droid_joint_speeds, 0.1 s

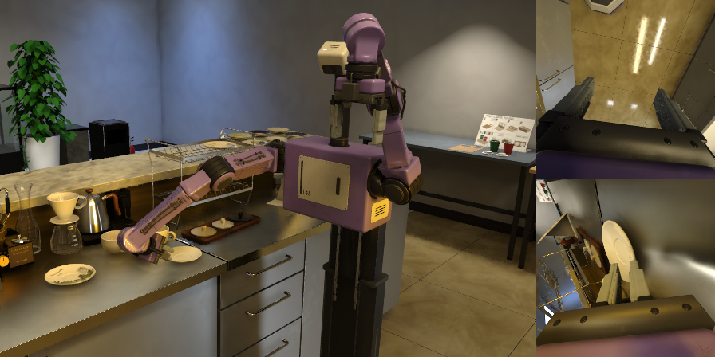R joints 92 -3 -35 55 47 -115 92, 424 -429 49, -81 -21 -54, 53 14 -84, 17. L joints 158 -5 -30 50 76 -148 40, 483 330 581, 0 0 -100, 0 100 0, 94. Torso joints 840. Base. Camera 1440 919 773, -73 -64 -26, -67 75 3

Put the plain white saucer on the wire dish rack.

[-0.57, 0.26, 0.15, -0.85, 0.27, -0.86, 0.74, 0.82, 0.00, 0.00, 0.00, 0.00, 0.00, 0.00, 0.00, 0.00, 0.000, 0.000, 0.000, 0.00]
